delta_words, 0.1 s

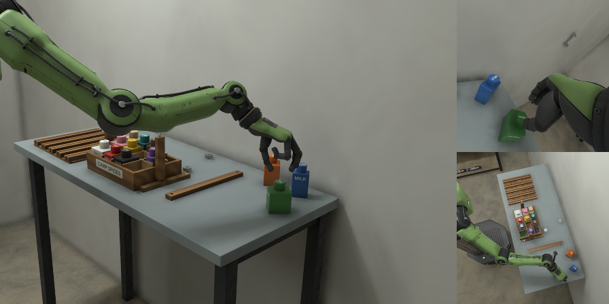R 152 430 1190, 17 98 -6, 96 -18 -22, 40, tips 15 20 124, 24 75 125, 6 74 126, -10 40 66. Base. Camera 557, 1 32 95, 100 -4 0

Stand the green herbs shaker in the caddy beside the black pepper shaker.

R down 1 tipaway 0 close 1t499501500r500500500 B500500500
